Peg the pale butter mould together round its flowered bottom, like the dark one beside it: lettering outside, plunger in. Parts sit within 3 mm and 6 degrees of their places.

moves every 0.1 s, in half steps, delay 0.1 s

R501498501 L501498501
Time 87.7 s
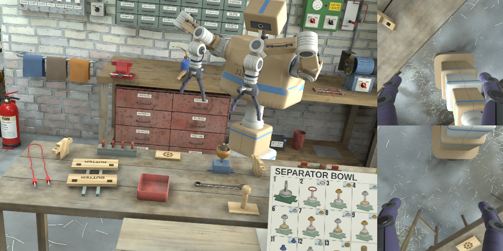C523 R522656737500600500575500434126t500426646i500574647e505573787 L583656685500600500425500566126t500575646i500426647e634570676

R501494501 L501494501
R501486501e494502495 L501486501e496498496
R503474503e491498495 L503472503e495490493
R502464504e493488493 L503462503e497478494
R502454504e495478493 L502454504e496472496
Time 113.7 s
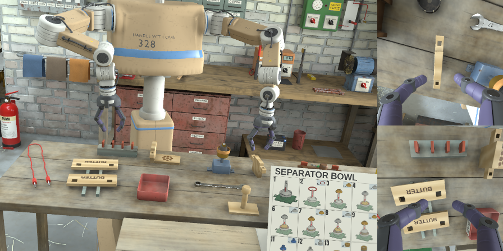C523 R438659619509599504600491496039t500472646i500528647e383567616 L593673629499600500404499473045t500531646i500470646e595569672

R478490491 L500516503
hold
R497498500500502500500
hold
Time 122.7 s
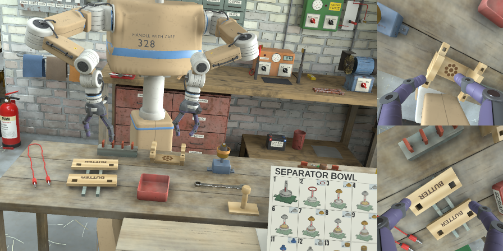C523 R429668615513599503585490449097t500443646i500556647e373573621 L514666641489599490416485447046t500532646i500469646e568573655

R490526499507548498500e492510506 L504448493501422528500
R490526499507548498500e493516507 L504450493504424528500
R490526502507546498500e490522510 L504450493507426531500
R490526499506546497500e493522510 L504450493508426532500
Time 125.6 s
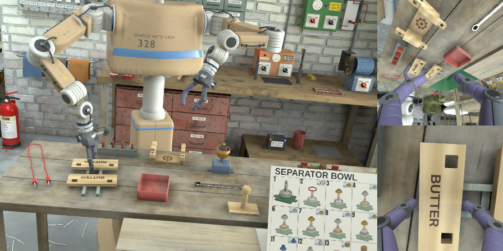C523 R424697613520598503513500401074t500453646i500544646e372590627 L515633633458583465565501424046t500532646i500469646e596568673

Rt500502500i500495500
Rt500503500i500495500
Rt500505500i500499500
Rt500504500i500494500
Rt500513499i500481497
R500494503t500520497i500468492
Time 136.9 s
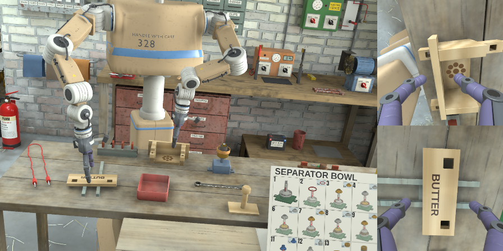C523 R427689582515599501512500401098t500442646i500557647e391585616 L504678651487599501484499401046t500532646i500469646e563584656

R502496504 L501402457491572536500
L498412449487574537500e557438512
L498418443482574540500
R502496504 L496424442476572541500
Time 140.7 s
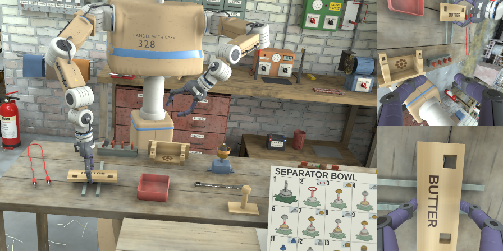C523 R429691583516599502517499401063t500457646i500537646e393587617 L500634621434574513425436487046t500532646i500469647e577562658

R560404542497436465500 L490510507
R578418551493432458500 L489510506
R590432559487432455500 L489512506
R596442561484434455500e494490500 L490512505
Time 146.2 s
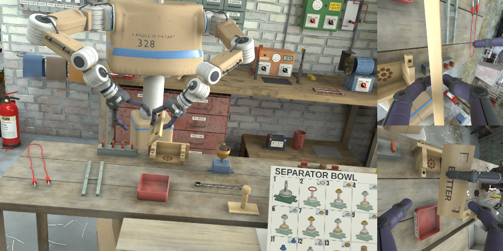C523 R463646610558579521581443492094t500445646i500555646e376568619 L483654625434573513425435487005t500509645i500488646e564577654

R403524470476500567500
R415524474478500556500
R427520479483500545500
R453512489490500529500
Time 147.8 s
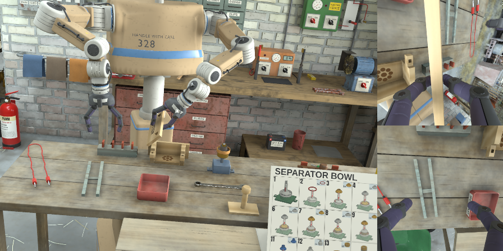C523 R436653601509600503600491499093t500445646i500555646e386556615 L483654625433573514425435487005t500509645i500488646e564577654

B500490470
R497498503 B500485455
B499481442
B499479435
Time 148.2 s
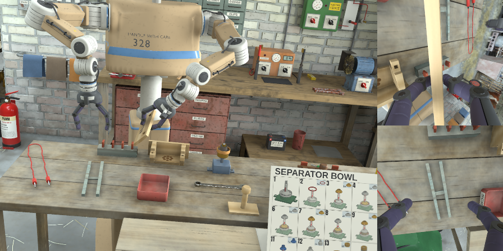C523 R421653605509600502599491488093t500445646i500555646e374556622 L470654623435573520425435495005t500509645i500488646e556577646

B499478431
B499478431
B499478434
B499481443
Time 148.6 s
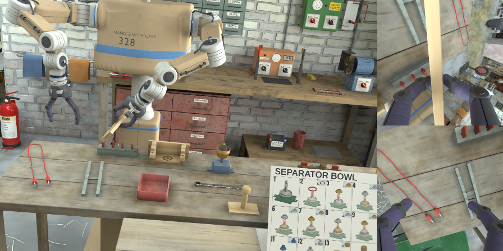C523 R392653616510599500594490468093t500445646i500555646e350556642 L443654624441573533425435510005t500509645i500488646e532577629

B500485455
B500490470
B500496487
hold
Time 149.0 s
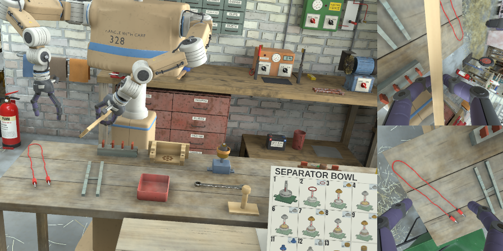C523 R375653625510599499590490458093t500445646i500555646e336556658 L427654627445574540427435519005t500509645i500488646e515577620

hold
hold
hold
hold
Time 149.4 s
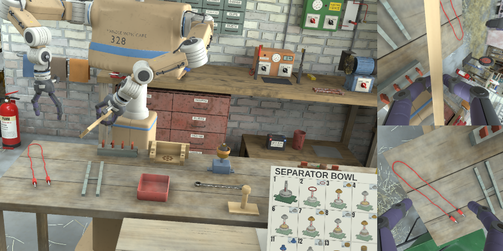C523 R376653625510600499590491458093t500445646i500555646e335556658 L428654627445573540427435519005t500509645i500488646e514577620

hold
hold
L520494502503490491500
L538494500506476481500
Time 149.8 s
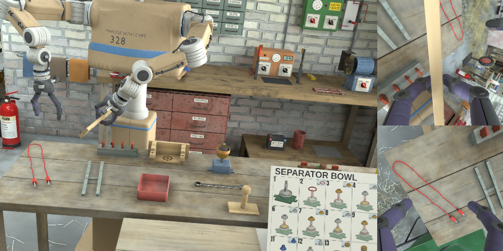C523 R376653625510600499590491458093t500445646i500555646e335556658 L428654627445574540426435518005t500509645i500488646e514577620

L568502495510458468500
L593512488511446461500
L604524482513438457500t500470480i500546464
L604532476514434458500
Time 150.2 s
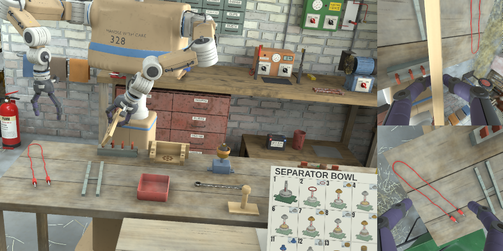C523 R376653625510600499590491458093t500445646i500555646e335556658 L444656625453584528412455486005t500509645i500488646e524575619

L595540477511432461500
L593546479510432460500
L586548484508432461500
L583552487506430464500
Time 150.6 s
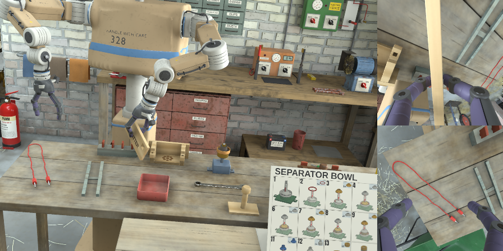C523 R376653625510600499590491458093t500445646i500555646e335556658 L464666619468593516422483440005t500510645i500488646e534577621

L580558493503428465500
L576558500502428466500
L573562513499428466500
L566564520497432468500
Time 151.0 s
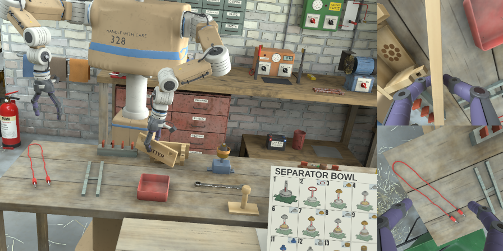C523 R376653625510600499590491458093t500445646i500555646e335556658 L482679618487599506462501408005t500510645i500488646e537583623

L548562522496446475500e478538509
L526554516497464483500e473532508
L512542511497482492500
L503528506
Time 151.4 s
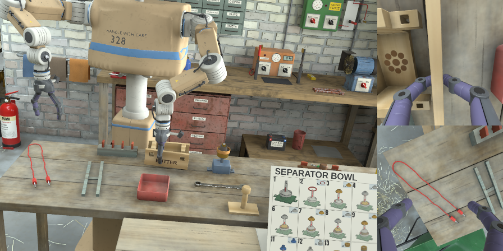C523 R376653625510600499590491458093t500445646i500555646e335556658 L491692621502600502496502400005t500510645i500488646e534591625

L500516503
L501508501
hold
hold
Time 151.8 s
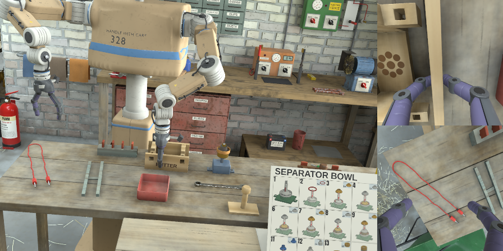C523 R376653625510600499590491458093t500445646i500555646e335556658 L491696621502600502497502400004t500509645i500488646e533594626

L502500504
L500500508497500500500
L501500517
L502498524
L503500530
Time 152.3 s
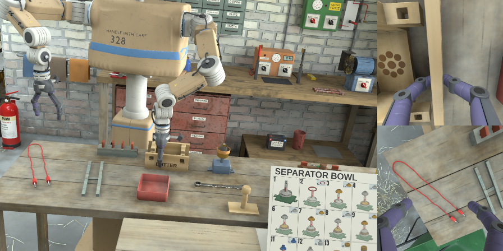C523 R376653625510600499590491458093t500445646i500555646e335556658 L491696622502600500497500400004t500510645i500488646e533594626

L503500530
L501500531
L503500530
L503500530
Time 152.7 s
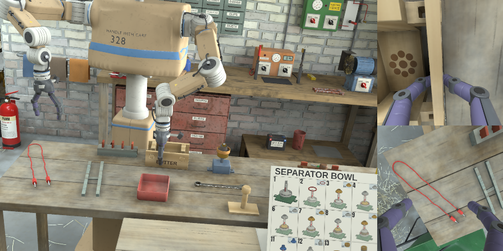C523 R376653625510600499590491458093t500445646i500555646e335556658 L491696627502600500497500400004t500510645i500488646e534596627

L504500525
L502500518
hold
L502500507
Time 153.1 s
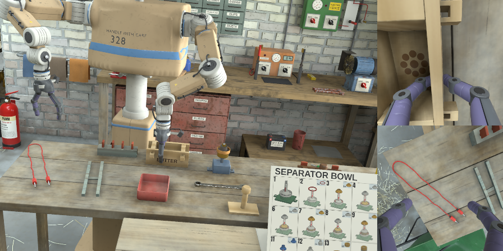C523 R376653625510600499590491458093t500445646i500555646e335556658 L491696632502600500497500400004t500510645i500488646e535597627

hold
hold
L500498506t500476487i500537476
Lt500492496i500514494
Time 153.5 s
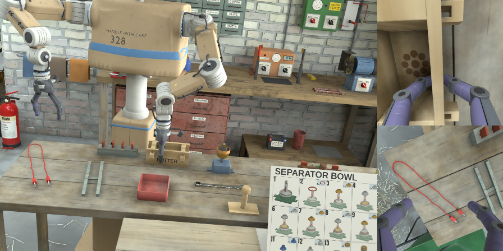C523 R376653625510600499590491458093t500445646i500555646e335556658 L491696632502600500497500400004t500510645i500488646e535597627

L502496504t500501500i500499500
L500492503t500503500i500497500
L501482501t500504500i500495500
L501466501t500517500i500483500
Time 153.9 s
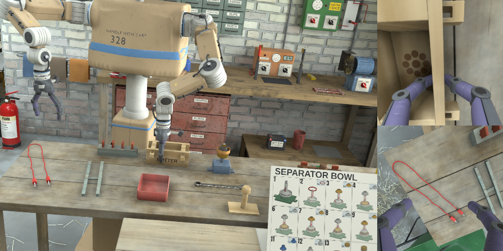C523 R376653625510600499590491458093t500445646i500555646e335556658 L491695633502600500497500400010t500513645i500486646e535596627

L501436501t500524500i500479500
L496412504t500518500i500483500e498438473
L470416518500498506500t500509500e476438473
L439432533502496510500e454448476
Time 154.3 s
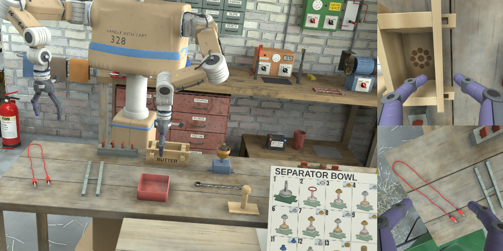C523 R376653625510600499590491458093t500445646i500555646e335556658 L491683633502600500497500400049t500534646i500468647e536589624

L420456546500496511500e430468484
L411478549500496511500e422494496
L407494550500494511500e425514504
L413506550500496511500
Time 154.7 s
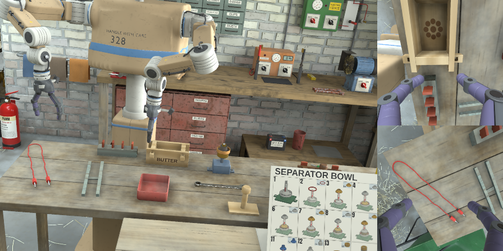C523 R376653625510600499590491458093t500445646i500555646e335556658 L475673641494600500500500400054t500536646i500465646e522582621

L432520541500496511500
L457530526499496510500
L482528511499498507500
L496520504
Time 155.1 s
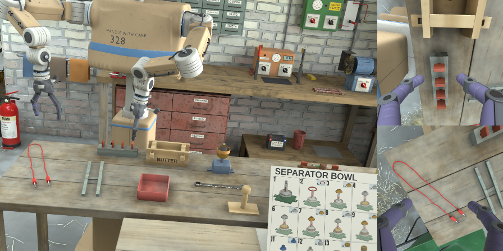C523 R376653625510600499590491458093t500445646i500555646e335556658 L459678649487599499503500400054t500536646i500465646e511589624

hold
hold
hold
L501506501t500496500i500505500
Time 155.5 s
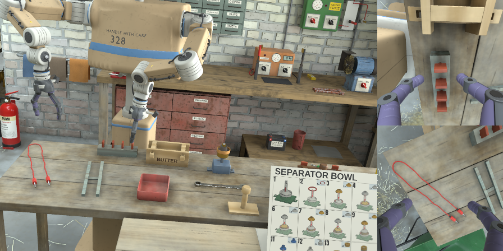C523 R376653625510600499590491458093t500445646i500555646e335556658 L458680649485599499503500400054t500536646i500465646e511591625

L503516500
L504524501t500495500
L504528501t500496500i500505500
L501522501t500496500i500505500
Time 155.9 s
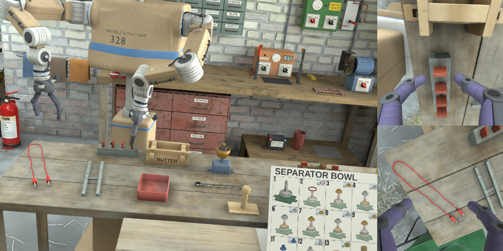C523 R376653625510600499590491458093t500445646i500555646e335556658 L458685649485599499503500400045t500531646i500469646e512593626

L501514501t500496500i500505500
L503506503t500496500i500505500
Lt500496500i500505500
Lt500496500i500505500
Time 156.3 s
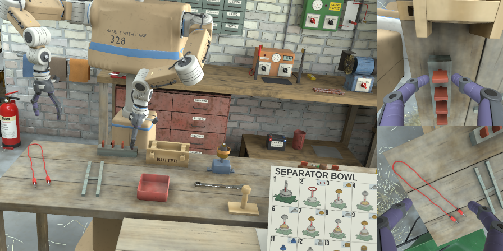C523 R376653625510600499590491458093t500445646i500555646e335556658 L458688649485599499503500400034t500526646i500475646e512595627

Lt500496500i500505500
L501498501t500496500i500505500
Lt500496500i500505500
Lt500496500i500505500
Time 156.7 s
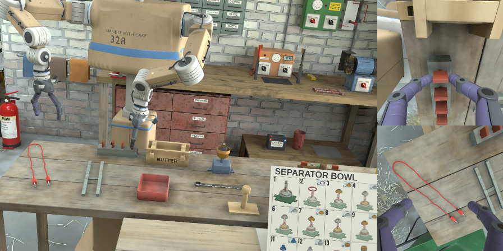C523 R376653625510600499590491458093t500445646i500555646e335556658 L458688649485599499503500400023t500521646i500481647e512595627

Lt500498500i500504499
Lt500494498i500511496
Lt500489495i500518492
Lt500487495i500518492
Lt500487495i500519492
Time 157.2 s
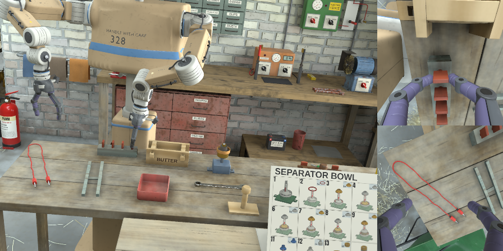C523 R376653625510600499590491458093t500445646i500555646e335556658 L458688649485599499503500400021t500520646i500483646e512595627

L501494501
L503480503
L506460500500504500500i500518493
L518434495500522500500
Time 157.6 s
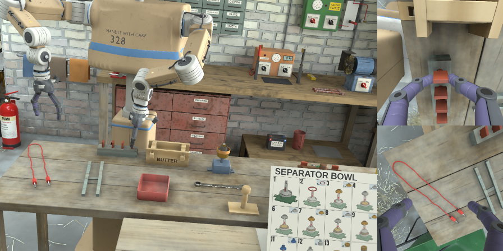C523 R376653625510600499590491458093t500445646i500555646e335556658 L458686649485599499503500400020t500520645i500483646e512595626

L538414486498546496500
L567424475497566494500
L592444465498576493500e578428477
L607462461500582494500e597440489
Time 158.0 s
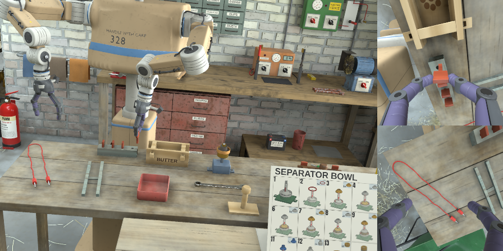C523 R376653625510599499590491458093t500445646i500555646e335556658 L469670645488599503466498406020t500520645i500483646e523578620

L610472458501582496500e603448500
L612480459501582499500
L609488459501580499500
L609496459503582500500
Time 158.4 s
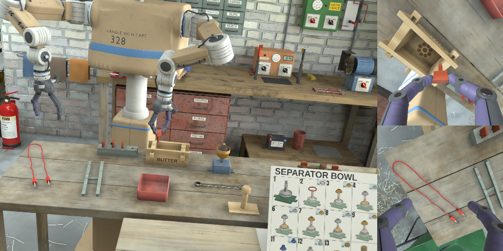C523 R376653625510600499590491458093t500445646i500555646e335556658 L489665637493599508423500436020t500520645i500483646e540571621

L600504462506582500500
L577518470504574501500
L552530480504560501500
L524530492501534501500
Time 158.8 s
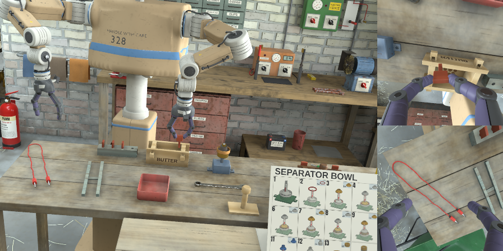C523 R376653625510600499590491458093t500445646i500555646e335556658 L510667628498599514401500488020t500520645i500483646e555567626

L506520500
L500508503499502499500
hold
L500498503
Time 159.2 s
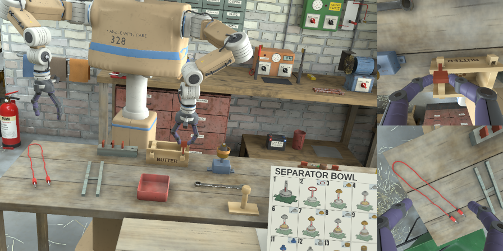C523 R376653625510600499590491458093t500445646i500555646e335556658 L514672627500599515400499504020t500520645i500483646e555570626

L500498503
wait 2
L497498503
L496498502
hold
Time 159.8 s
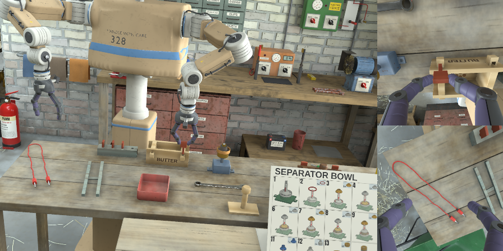C523 R376653625510600499590491458093t500445646i500555646e335556658 L513672627500599515400500503020t500520645i500483646e555570626

hold
hold
L503498506
L502498510
L503500514
